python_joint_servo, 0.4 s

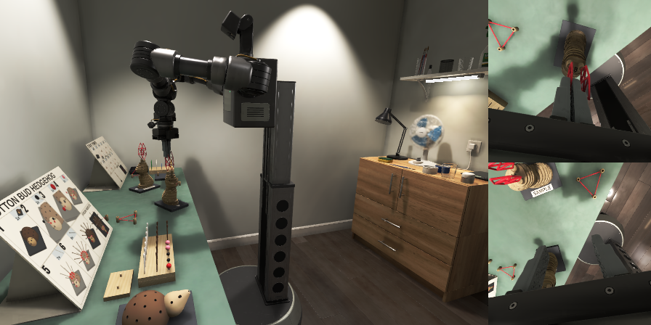R joints 111 41 -116 125 -71 6 41, 441 -280 321, 0 0 -100, -77 -64 0, 59. L joints 100 -5 -110 104 -67 4 -30, 415 -20 257, 0 0 -100, -75 -66 0, 2. Torso joints 874. Base. Camera 297 1176 480, -20 -96 -22, -98 20 2
right.servo_j([1.945, 0.722, -2.030, 2.178, -1.245, 0.113, 0.714])
right.gripper.move(0.059)
left.servo_j([1.738, -0.090, -1.927, 1.820, -1.171, 0.069, -0.528])
left.gripper.move(0.002)
torso.move(0.874)
base.move(0.000, 0.000, 0.000)

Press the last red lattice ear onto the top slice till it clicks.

right.servo_j([1.944, 0.722, -2.030, 2.180, -1.245, 0.111, 0.716])
left.servo_j([1.744, -0.088, -1.923, 1.827, -1.173, 0.070, -0.524])
left.gripper.move(0.000)
